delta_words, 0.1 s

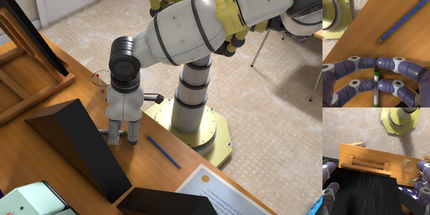R -286 609 1077, 0 100 0, 87 0 -50, 202, tips 29 -117 235, 29 116 235, -29 116 235, -29 -116 235. L -47 975 730, 0 100 0, -3 0 -100, 0, tips 29 12 211, 29 -12 211, -29 -14 211, -29 16 211. Camera 977, 6 75 66, 100 -8 0

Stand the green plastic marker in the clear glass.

R right 0r500500500 L right 0t500499498i500502498m500505497r500494498
